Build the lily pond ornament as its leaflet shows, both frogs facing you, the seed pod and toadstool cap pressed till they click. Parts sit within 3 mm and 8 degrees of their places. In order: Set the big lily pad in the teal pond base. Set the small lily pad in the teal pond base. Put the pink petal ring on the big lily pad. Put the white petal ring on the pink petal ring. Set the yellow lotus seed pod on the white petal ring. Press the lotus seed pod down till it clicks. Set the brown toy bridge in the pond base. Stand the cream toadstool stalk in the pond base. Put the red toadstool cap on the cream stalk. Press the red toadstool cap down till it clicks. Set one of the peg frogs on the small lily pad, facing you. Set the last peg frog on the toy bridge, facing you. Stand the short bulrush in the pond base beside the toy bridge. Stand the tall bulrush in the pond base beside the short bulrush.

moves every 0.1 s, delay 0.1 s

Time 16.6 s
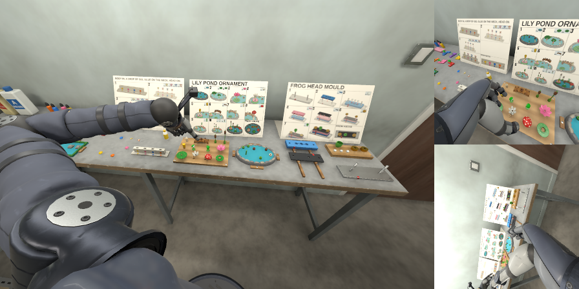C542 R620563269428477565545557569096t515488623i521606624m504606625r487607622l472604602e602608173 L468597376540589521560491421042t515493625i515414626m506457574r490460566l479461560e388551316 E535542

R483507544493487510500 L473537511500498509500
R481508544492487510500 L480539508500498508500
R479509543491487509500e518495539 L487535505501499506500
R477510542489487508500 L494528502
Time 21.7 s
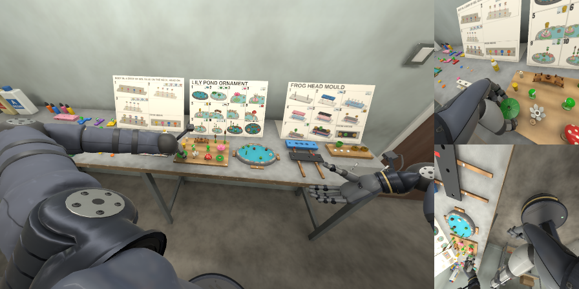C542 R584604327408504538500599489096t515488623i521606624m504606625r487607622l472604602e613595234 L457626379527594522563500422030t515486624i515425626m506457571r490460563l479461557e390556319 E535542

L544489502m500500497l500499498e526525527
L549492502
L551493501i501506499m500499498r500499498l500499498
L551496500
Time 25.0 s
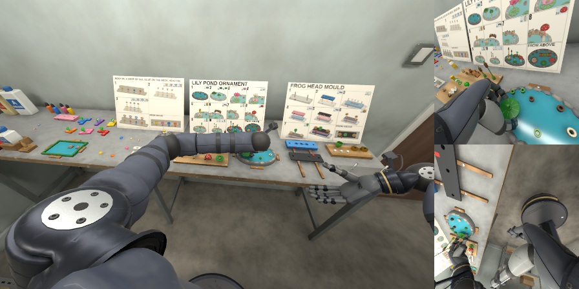C542 R584605327408504538500599489096t515488623i521606624m504606625r487607622l472604602e613595234 L532629381526594520563500423030t515485624i515425625m506456566r490458559l478459553e456585345 E535542

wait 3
Lt500497500i500503500
Lt501500500i500501500
Lt500502500i500499500
Lt500503500i500497500
Lt499504500i500496500
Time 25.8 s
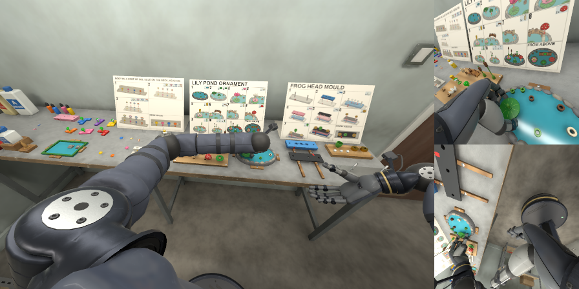C542 R584605327408504538500599489096t515488623i521606624m504606625r487607622l472604602e613595234 L533629381526594520563500423033t516487624i515423625m506456566r490458559l478459553e456585345 E535542

Lt500504500i500494500m500500502r500500502l500500501
Lt500502500i500495500m500501505r500501504l500500502
Lt500501500i500496500m500501505r500501505
Lm500500505r500502503l500500502
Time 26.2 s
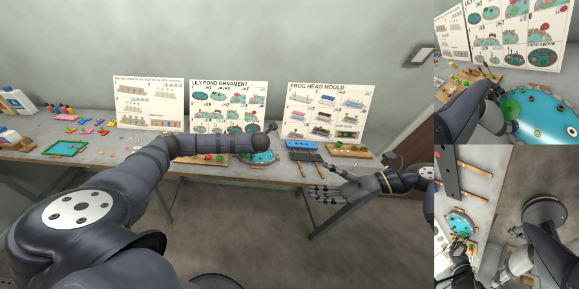C542 R584605327408504538500599489096t515488623i521606624m504606625r487607622l472604602e613595234 L533628381526594521563500423039t515491624i515417625m506456570r490459562l478460555e456585345 E535542

Lm500500503r500500502
Lr500500502l500500502
Lm500500501
L500497500
L500491500l501501502
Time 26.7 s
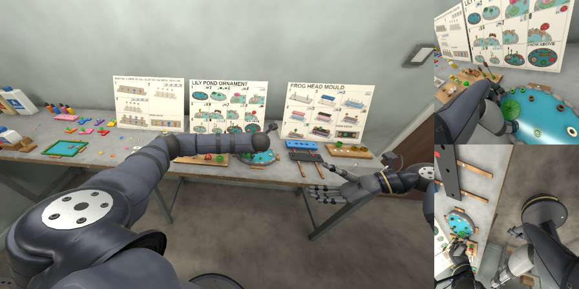C542 R584605327408504538500599489096t515488623i521606624m504606625r487607622l472604602e613595234 L533628381526594520563500423040t515491624i515416625m506456574r490460566l478460557e456585345 E535542

L492487498500500499500
L478486494502500497500
L463489491504500495500e457495499
L453494489506500494500e446494495
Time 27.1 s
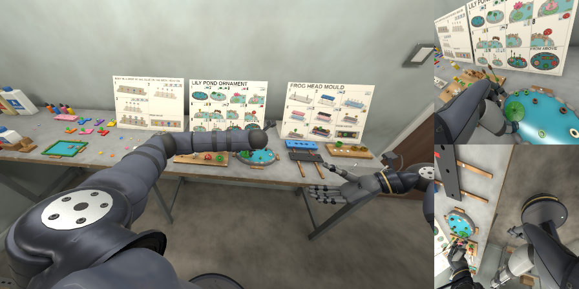C542 R584605327408504538500599489096t515488623i521606624m504606625r487607622l472604602e613595234 L526623380529593523563499423040t515491624i515416625m506456574r490460566l479461559e446583345 E535542

L451499488506500494500e443492491
L454500489505500494500e446492487
L462501491504500495500
L472503493502500497500
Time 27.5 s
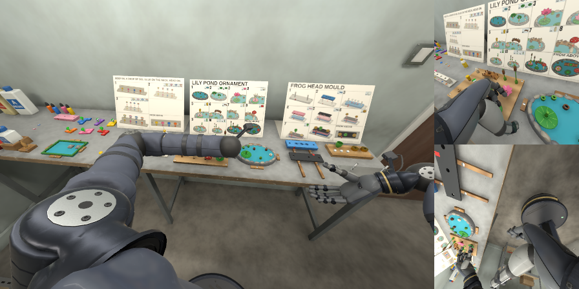C542 R584604327408504538500599489096t515488623i521606624m504606625r487607622l472604602e613595234 L507622375537588530563500422040t515491624i515416625m506456574r490460566l479461559e423580340 E535542

L483505495501500499500
L493507498
L499507500
hold
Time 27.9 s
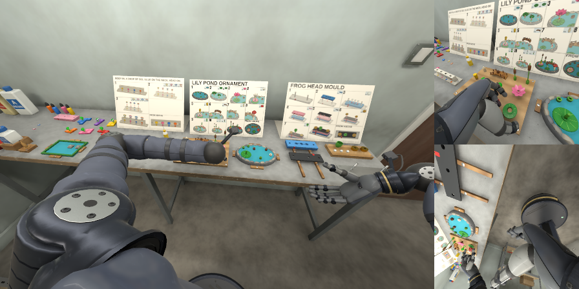C542 R584604327408504538500599489096t515488623i521606624m504606625r487607622l472604602e613595234 L501624374538587532563500422040t515491624i515416625m506456574r490460566l479461559e418580338 E535542

hold
hold
hold
hold
L500505500t500499500i500501500
